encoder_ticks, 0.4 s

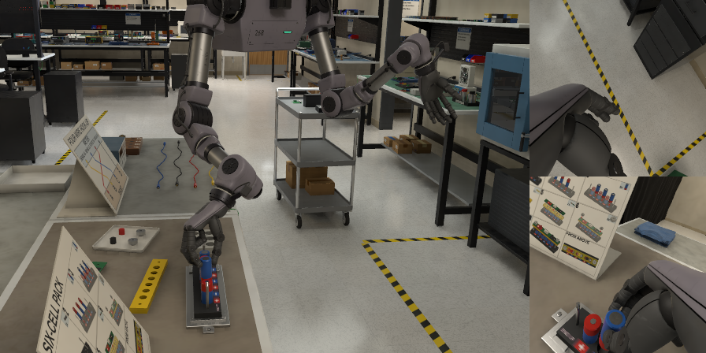R joints 4 17 69 -26 -70 126, 427 -543 114, 34 -13 -93, -36 -93 0, 20, tips 15 30 124, 22 65 125, 5 64 125, -12 43 55, -28 40 51. L joints 17 0 114 -21 -106 141, 526 349 388, 81 -4 -58, 45 -61 66, 96, tips 15 12 123, 26 -105 124, 5 -106 125, -16 -106 122, -40 -102 103. Torso joints 766. Base. Camera 1371 -1272 672, -69 67 -29, 69 72 2
2090,2247,2832,1751,1248,3485,20,15,30,124,22,65,125,5,64,125,-12,43,55,-28,40,51,2243,2046,3343,1814,840,3657,96,15,12,123,26,-105,124,5,-106,125,-16,-106,122,-40,-102,103,766,0,0,2048

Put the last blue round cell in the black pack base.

2100,2236,2777,1730,1289,3509,5,16,39,121,22,61,124,5,60,123,-12,42,56,-27,40,51,2243,2047,3343,1816,840,3657,96,15,12,123,26,-105,124,5,-106,125,-16,-106,122,-40,-102,103,766,0,0,2048
